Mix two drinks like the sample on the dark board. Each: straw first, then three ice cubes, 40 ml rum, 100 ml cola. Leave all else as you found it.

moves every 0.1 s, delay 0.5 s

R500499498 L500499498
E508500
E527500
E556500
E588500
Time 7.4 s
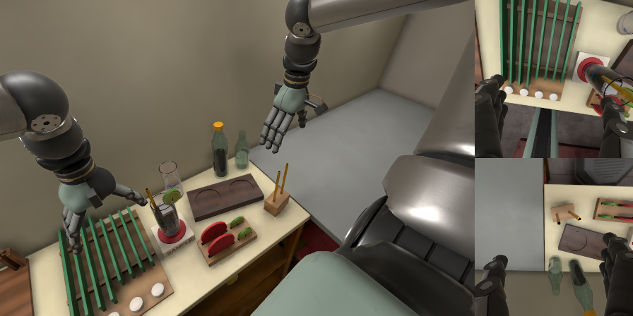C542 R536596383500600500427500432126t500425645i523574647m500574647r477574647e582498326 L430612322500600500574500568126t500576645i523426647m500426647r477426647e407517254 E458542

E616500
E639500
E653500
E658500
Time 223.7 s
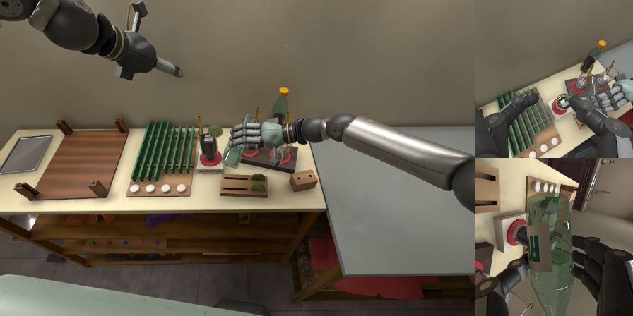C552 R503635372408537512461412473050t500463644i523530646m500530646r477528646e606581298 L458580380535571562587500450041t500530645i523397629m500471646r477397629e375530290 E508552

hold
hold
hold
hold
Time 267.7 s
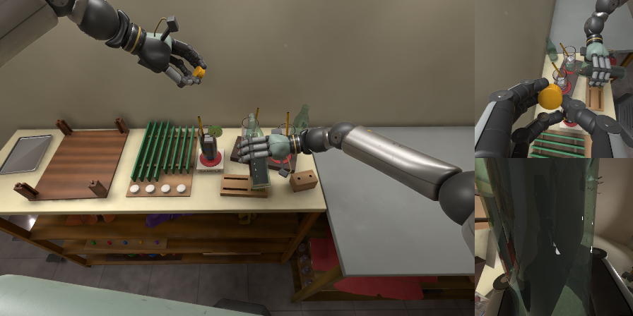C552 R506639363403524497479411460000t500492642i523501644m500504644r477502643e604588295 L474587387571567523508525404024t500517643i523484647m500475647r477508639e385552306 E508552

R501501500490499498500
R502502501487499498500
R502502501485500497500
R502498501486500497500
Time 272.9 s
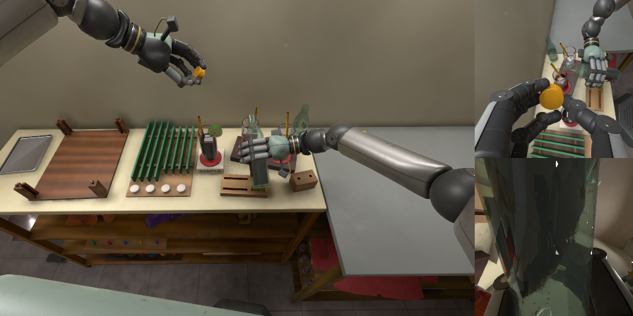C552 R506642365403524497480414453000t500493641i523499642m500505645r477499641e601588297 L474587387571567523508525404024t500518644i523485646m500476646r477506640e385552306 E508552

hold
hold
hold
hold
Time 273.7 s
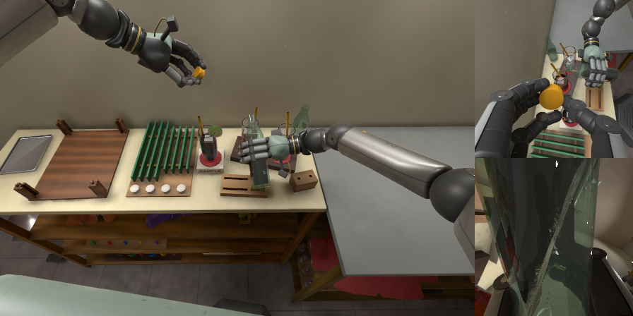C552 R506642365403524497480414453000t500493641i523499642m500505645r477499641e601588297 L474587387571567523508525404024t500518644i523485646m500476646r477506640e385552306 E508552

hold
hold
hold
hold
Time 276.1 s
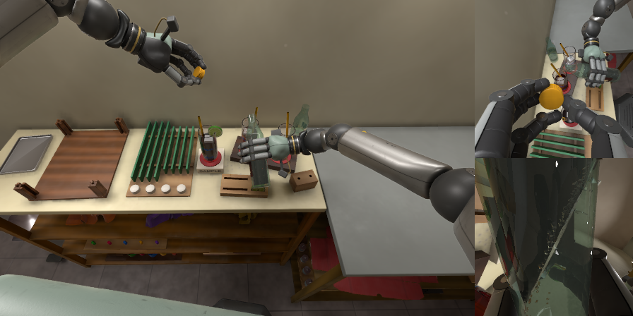C552 R506642365403524497480414453000t500493641i523499642m500505645r477499641e601588297 L474587387571567523508525404024t500518644i523485646m500476646r477506640e385552306 E508552

hold
R501497498495500499500
R501495497491501499500
R501494497489501498500
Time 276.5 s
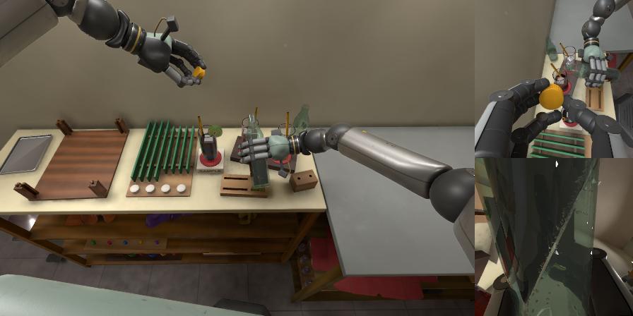C552 R506642365403524497480414453000t500493641i523499642m500505645r477499641e601588297 L474587387571567523508525404024t500518644i523485646m500476646r477506640e385552306 E508552

R501495496488500498500
R501494497488500498500
R501494497488500498500
R501493497488500498500
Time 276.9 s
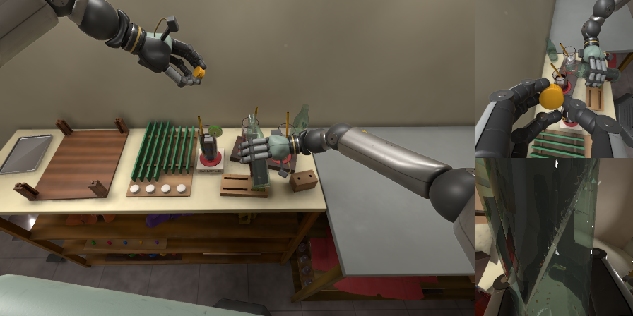C552 R506642365403524496480412457000t500493641i523499642m500505645r477499641e601588297 L474587387571567523508525404024t500518644i523485646m500476646r477506640e385552306 E508552

R500494496488500498500
R500492497489500498500
R501489497490500498500
R501488498491500498500
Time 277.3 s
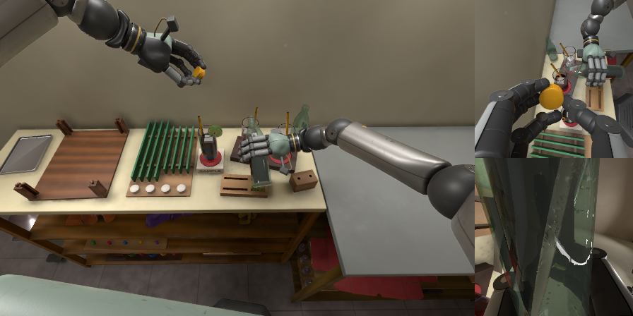C552 R506640364404525493477406473000t500493641i523499642m500505645r477499641e599587299 L474587387571567523508525404024t500518644i523485646m500476646r477506640e385552306 E508552

R501489498492500498500
R501492499494500499500
R501495499
hold
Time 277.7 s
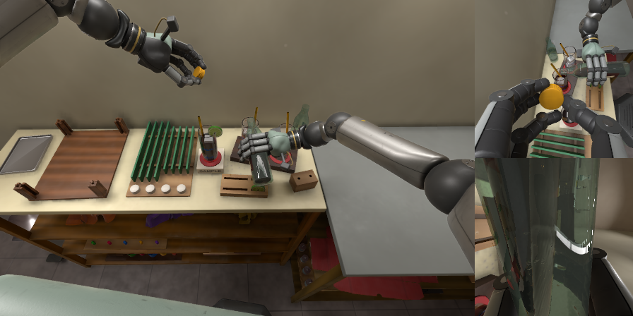C552 R506638364404526488476404489000t500493641i523499642m500505645r477499641e598585300 L474587387571567523508525404024t500518644i523485646m500476646r477506640e385552306 E508552

R501499498501500499500
R501507498508500500500
R501514498515500501500
R501518498518500502500
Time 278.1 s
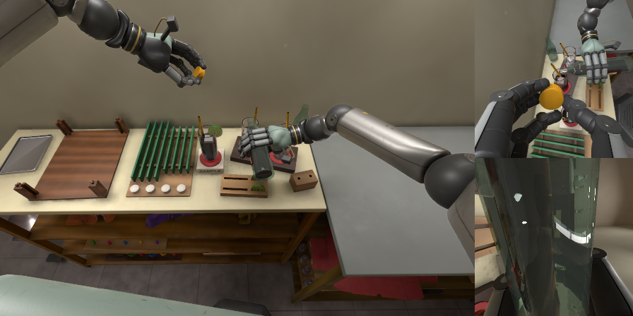C552 R506634364404526486474403499000t500493641i523499642m500505645r477499641e597583302 L474587387571567523508525404024t500518644i523485646m500476646r477506640e385552306 E508552

R501517500518500502500
R501510501517500502500
R500502501515500501500
R500495499512500501500
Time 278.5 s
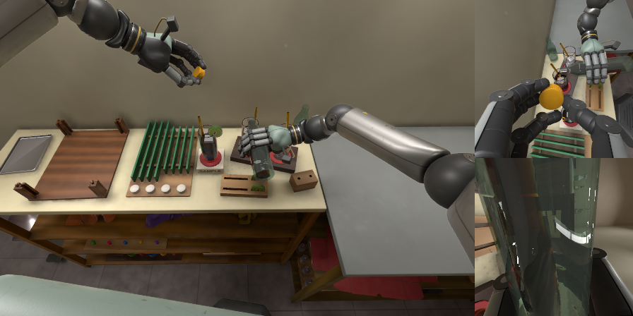C552 R506637364404526487475404492000t500493641i523499642m500505645r477499641e598585300 L474587387571567523508525404024t500518644i523485646m500476646r477506640e385552306 E508552

R500491498509500501500
R502492498
hold
R500498498500500499500
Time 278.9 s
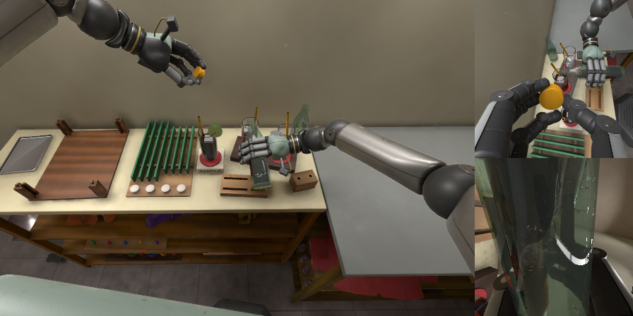C552 R506643365403525494479408467000t500493641i523499642m500505645r477499641e599588298 L474587387571567523508525404024t500518644i523485646m500476646r477506640e385552306 E508552

hold
hold
R501498499
R507497497499502500500
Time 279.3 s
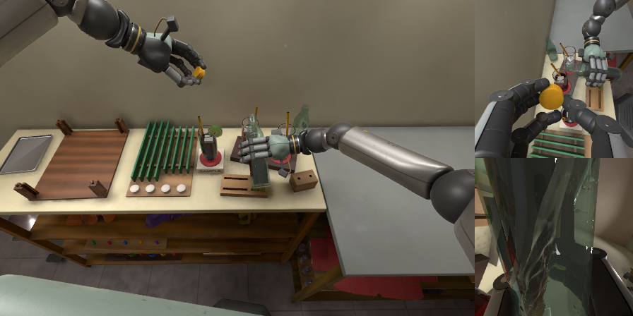C552 R506641365403524497480412457000t500493641i523499642m500505645r477499641e602588297 L474587387571567523508525404024t500518644i523485646m500476646r477506640e385552306 E508552

R518495493498505500500
R532493487496510499500
R543490483493515499500e546503460
R543490483493516500500e543501458
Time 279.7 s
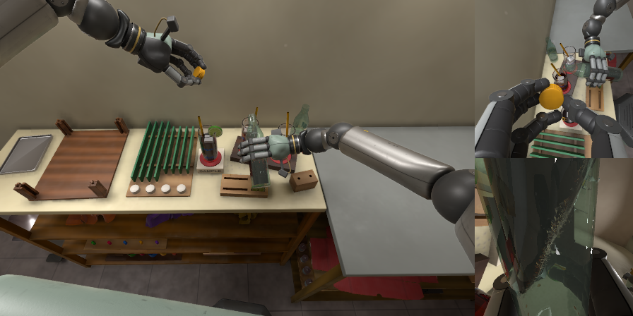C552 R506641365403524497480412457000t500493641i523499642m500505645r477499641e602588297 L474587387571567523508525404024t500518644i523485646m500476646r477506640e385552306 E508552

R535491486495512500500e530499468
R520494491497506500500e515499483
R508497497e505499495
Re499500502
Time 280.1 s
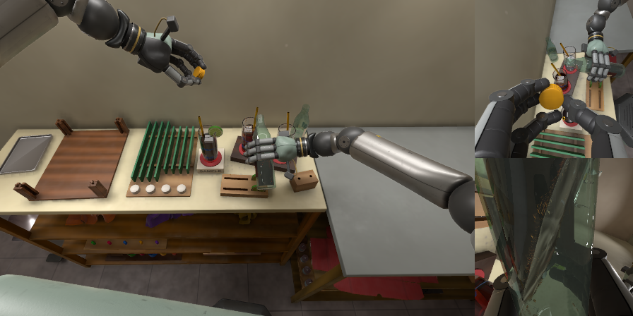C552 R516639362403524506475411463000t500493641i523499642m500505645r477499641e616590285 L474587387571567523508525404024t500518644i523485646m500476646r477506640e385552306 E508552

hold
hold
hold
hold
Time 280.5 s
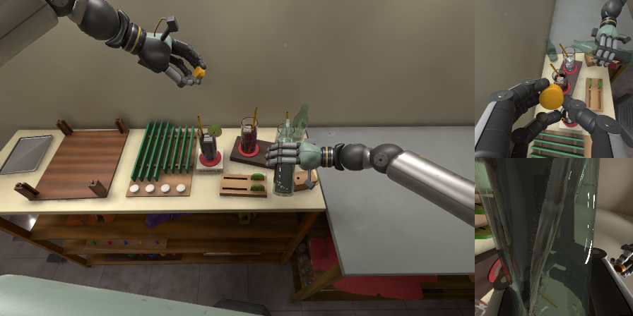C552 R528637358405525519470408473000t500493641i523499642m500505645r477499641e625590275 L473587387570567523508525404024t500518644i523485646m500476646r477506640e384552307 E508552

hold
hold
hold
hold
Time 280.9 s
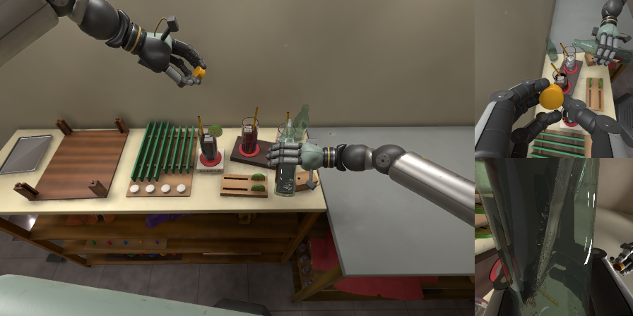C552 R528636358405525519471408473000t500493641i523499642m500505645r477499641e625590275 L474587387571567523508525404024t500518644i523485646m500476646r477506640e385552306 E508552

hold
hold
hold
hold
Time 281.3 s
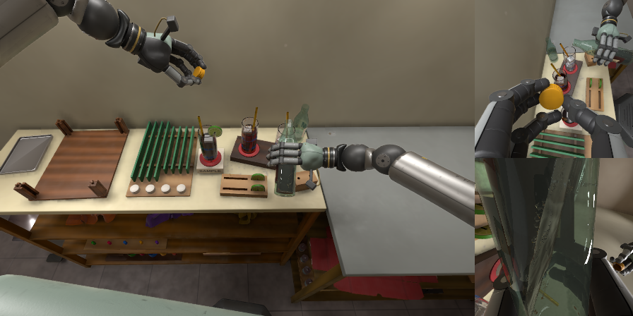C552 R528637358405525519471408473000t500493641i523499642m500505645r477499641e625590275 L473587387570567523508525404024t500518644i523485646m500476646r477506640e385552306 E508552

hold
hold
hold
hold
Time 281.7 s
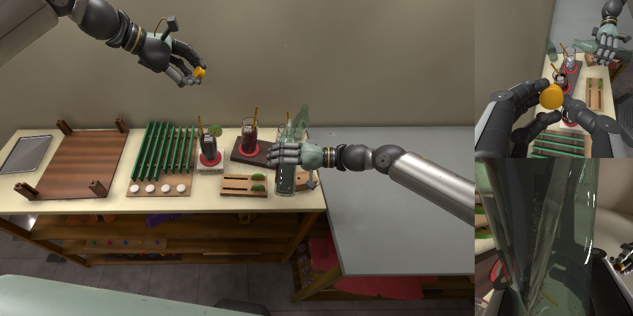C552 R528636358405525519471408473000t500493641i523499642m500505645r477499641e625590275 L474587387570567523508525404024t500518644i523485646m500476646r477506640e385552306 E508552

hold
hold
hold
hold
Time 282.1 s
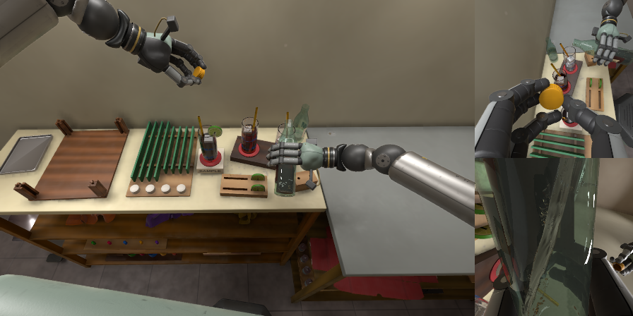C552 R528636358405525519471408473000t500493641i523499642m500505645r477499641e625590275 L474587387570567523508525404024t500518644i523485646m500476646r477506640e385552306 E508552

hold
hold
hold
hold
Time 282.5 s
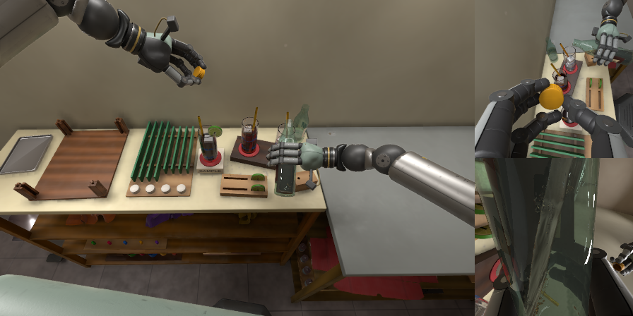C552 R528636358405525519471408473000t500493641i523499642m500505645r477499641e625590275 L474587387570567523508525404024t500518644i523485646m500476646r477506640e385552306 E508552

R500500500494501500500
R500502501488501501500 Lt500477489m500519494
R500502501485500501500
R500500500486500501500
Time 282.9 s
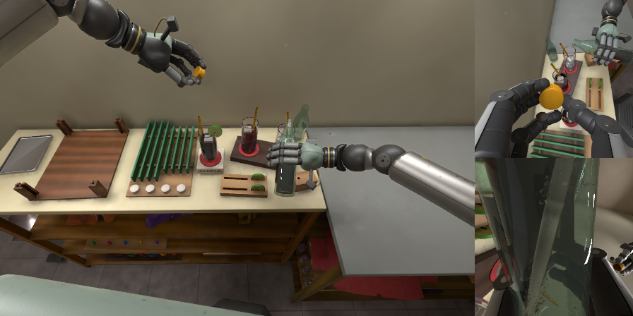C552 R528636358405525519471408473000t500493641i523499642m500505645r477499641e625590275 L474587387570567523508525404024t500518644i523485646m500476646r477506640e385552306 E508552

R500496499488500501500
R500492498489500501500
R500488499490500501500
R500488499491500501500
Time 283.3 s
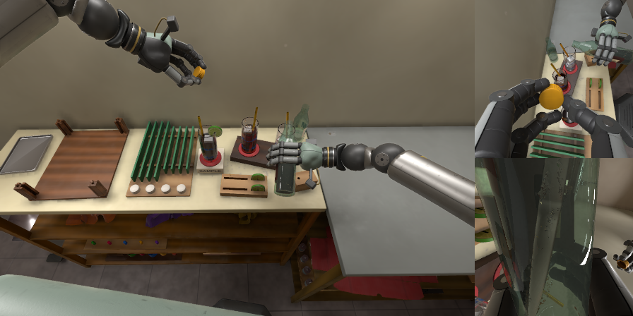C552 R528638359405526517472406483000t500493641i523499642m500505645r477499641e623590277 L473587387570567523508525404024t500518644i523485646m500476646r477506640e385552306 E508552

R500492499494500500500
R500495499497500500500
hold
R500497499499500499500
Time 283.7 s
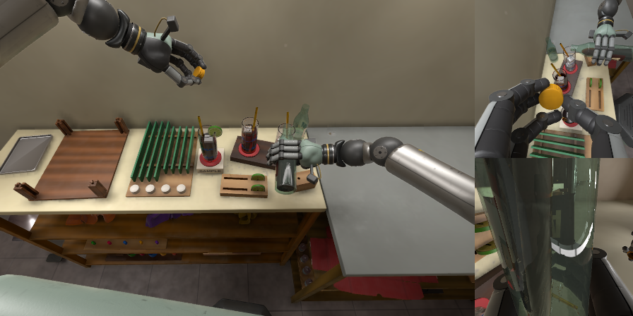C552 R528636358404526512474403501000t500493641i523499642m500505645r477499641e622590279 L474587387570567523508525404024t500518644i523485646m500475646r477506640e385552306 E508552

R501498498499500499500
R501497498
R500498498499500500500
R500497499
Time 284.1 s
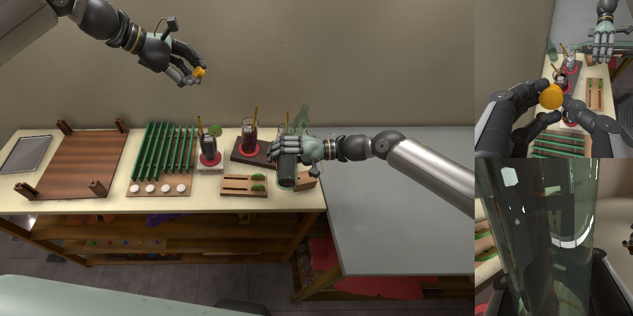C552 R528633359404526510475403508000t500493641i523499642m500505645r477499641e622589279 L473587387570567523508525404024t500518644i523485646m500475646r477506640e385552306 E508552

hold
R500497499499500499500
hold
R500498499499500500500
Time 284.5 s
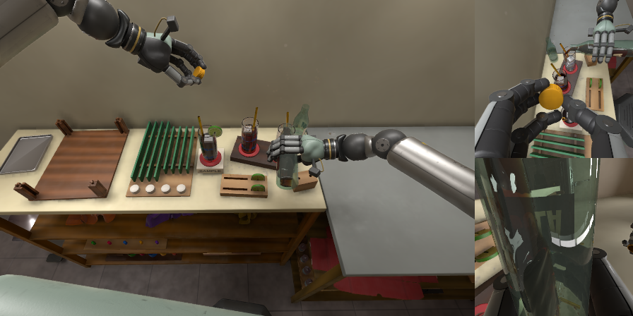C552 R528633359404526510475404509000t500493641i523499642m500505645r477499641e622589279 L474587387570567523508525404024t500518644i523485646m500475646r477506640e385552306 E508552

R501498499
hold
R500497498499500499500
R500497498
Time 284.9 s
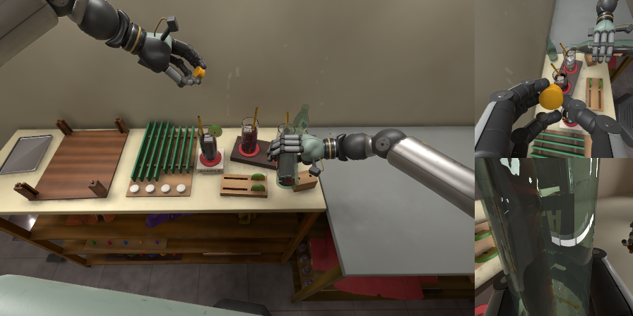C552 R528633359404526510475404510000t500493641i523499642m500505645r477499641e622589280 L474587387570567523508525404024t500518644i523485646m500475646r477506640e385552306 E508552

R500497499499500500500
R501497499499500500500
hold
R500497499499500499500
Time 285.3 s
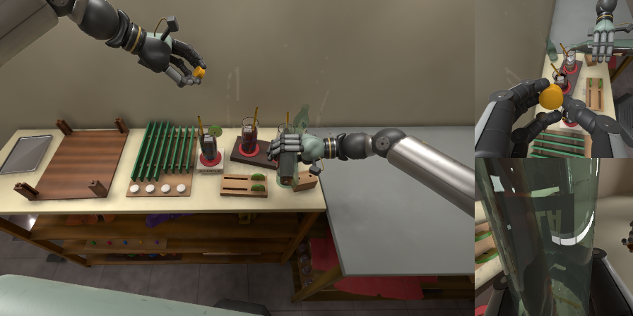C552 R528632359404526510475404511000t500493641i523499642m500505645r477499641e622589280 L474587387570567523508525404024t500518644i523485646m500475646r477506640e385552306 E508552

hold
R500497499499500500500
hold
R500497499499500500500
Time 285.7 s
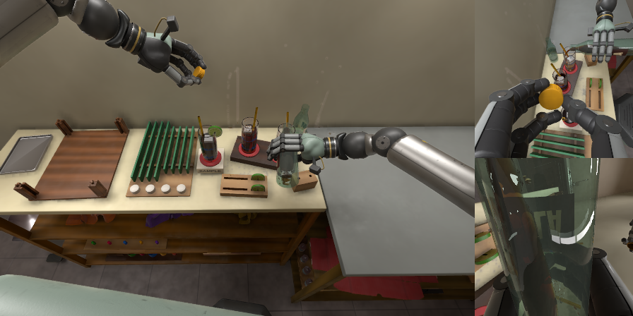C552 R528632359404526509475404512000t500493641i523499642m500505645r477499641e622588280 L474587387570567523508525404024t500518644i523485646m500475646r477506640e385552306 E508552

hold
R500497499499500499500
R501499498500500499500
R500502498503500499500
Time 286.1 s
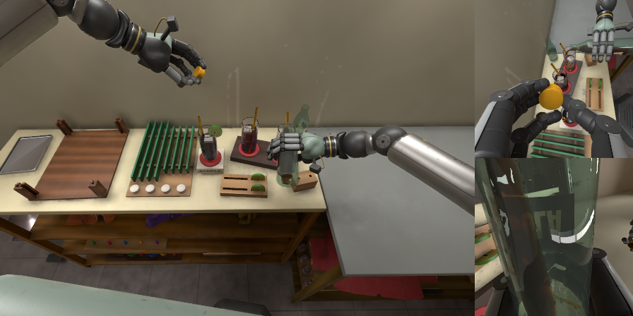C552 R528631359404526509476404514000t500493641i523499642m500505645r477499641e622588280 L474587387570567523508525404024t500518644i523485646m500475646r477506640e385552306 E508552

R500509497509500498500
R500514497515500498500
R501518497518500497500
R501518499518500497500e499505497
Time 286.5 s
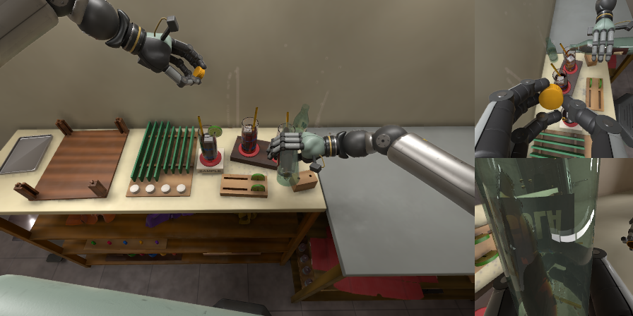C552 R528631359404526508475404515000t500493641i523499642m500505645r477499641e622588280 L474587387570567523508525404024t500518644i523485646m500475646r477506640e385552306 E508552

R501510500517500497500e500502498
R500503499515500498500e502501497
R500495498512500498500
R500492498509500498500
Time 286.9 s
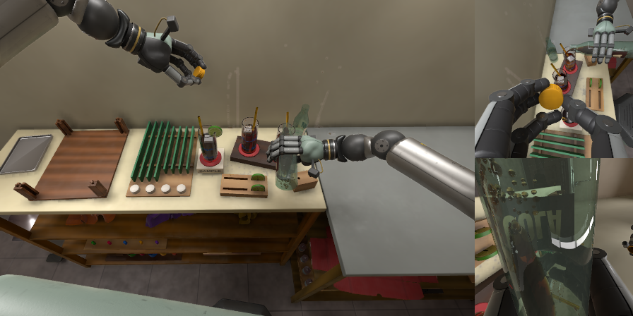C552 R528637359404526514473404496000t500493641i523499642m500505645r477499641e622590278 L474587387570567523508525404024t500518644i523485646m500475646r477506640e385552306 E508552

R500493498505500499500
R500497498
hold
hold
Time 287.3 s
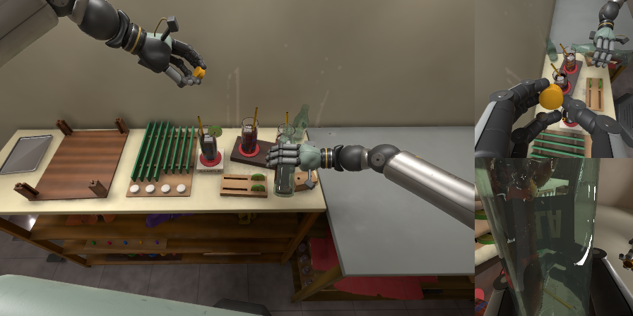C552 R528640359405525519471407477000t500493641i523499642m500505645r477499641e624591276 L473587387570567523508525404024t500518644i523485646m500475646r477506640e385552306 E508552

hold
hold
hold
hold
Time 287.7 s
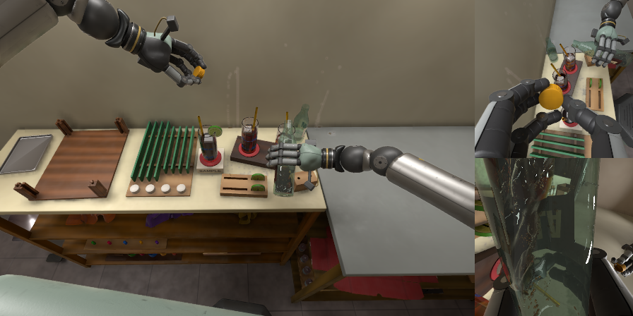C552 R528638359405525520470409470000t500493641i523499642m500505645r477499641e624590275 L474587387570567523508525404024t500518644i523485646m500475646r477506640e385552306 E508552

hold
hold
hold
hold
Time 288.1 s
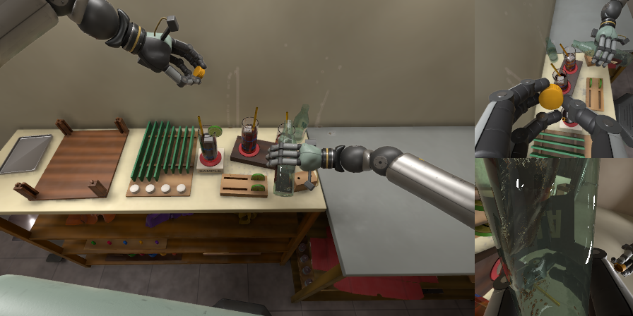C552 R528638359405525520470409470000t500493641i523499642m500505645r477499641e624590275 L474587387570567523508525404024t500518644i523485646m500475646r477506640e385552306 E508552

hold
hold
hold
hold
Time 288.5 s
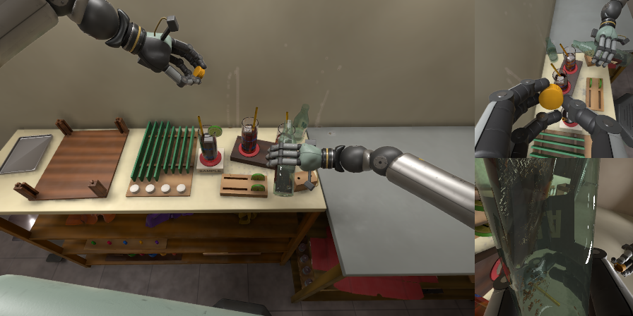C552 R528638359405525520470409471000t500493641i523499642m500505645r477499641e624590275 L474587387570567523508525404024t500518644i523485646m500475646r477506640e385552306 E508552

hold
hold
hold
hold
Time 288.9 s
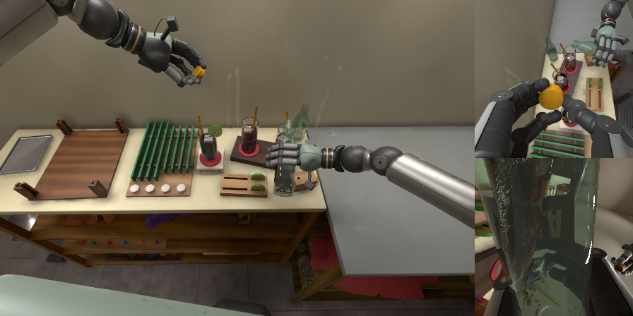C552 R528638359405525520470409471000t500493641i523499642m500505645r477499641e624590275 L474587387570567523508525404024t500518644i523485646m500475646r477506640e385552306 E508552

hold
hold
hold
hold
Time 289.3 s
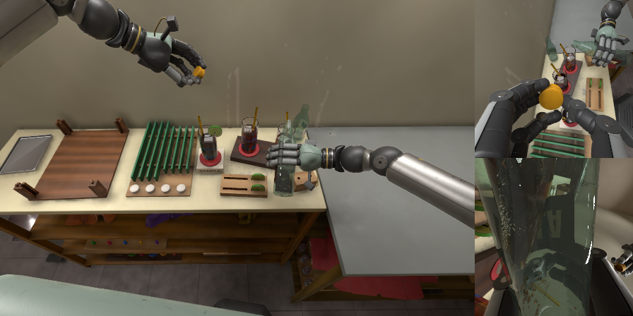C552 R528638359405525520470409471000t500493641i523499642m500505645r477499641e624590275 L474587387570567523508525404024t500518644i523485646m500475646r477506640e385552306 E508552

hold
hold
hold
hold
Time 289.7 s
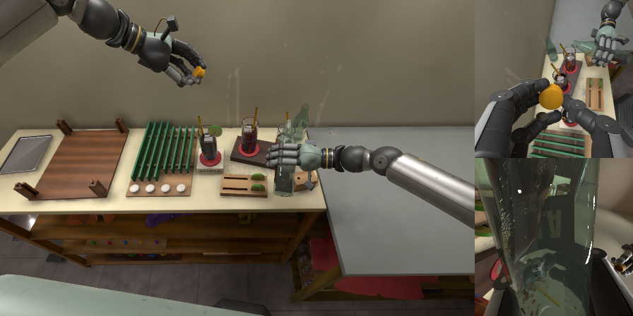C552 R528638359405525520470409471000t500493641i523499642m500505645r477499641e624590275 L474587387570567523508525404024t500518644i523485646m500475646r477506640e385552306 E508552

hold
hold
hold
hold
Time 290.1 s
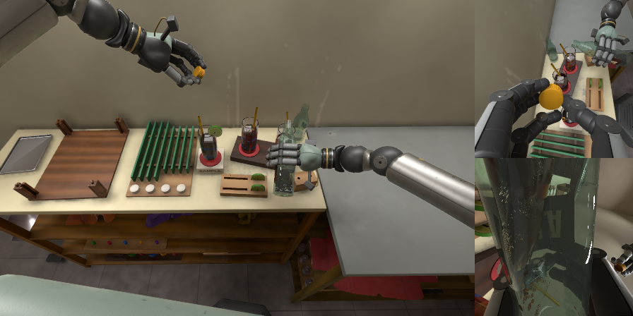C552 R528638359405525520470409471000t500493641i523499642m500505645r477499641e624590275 L474587387570567523508525404024t500518644i523485646m500475646r477506640e385552306 E508552

hold
hold
hold
hold
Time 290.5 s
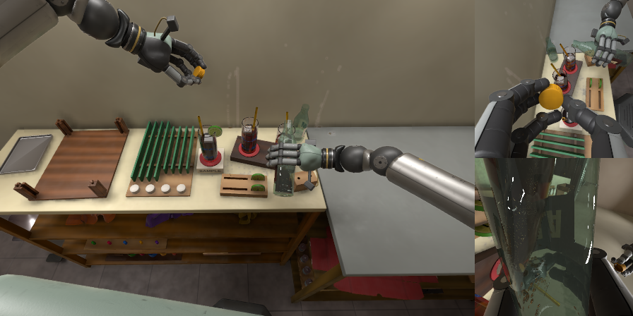C552 R528638359405525520470409471000t500493641i523499642m500505645r477499641e624590275 L474587387570567523508525404024t500518644i523485646m500475646r477506640e385552306 E508552

hold
hold
hold
R501497499494500500500
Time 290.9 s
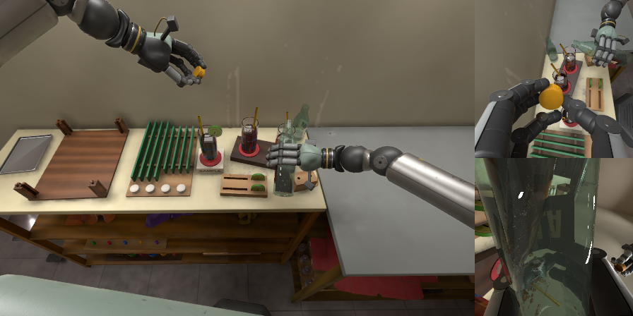C552 R528638359405525520470409471000t500493641i523499642m500505645r477499641e624590275 L474587387570567523508525404024t500518644i523485646m500475646r477506640e385552306 E508552

R501495499488500501500
R500493499486501501500
R500494499486501501500
R501494499486500502500
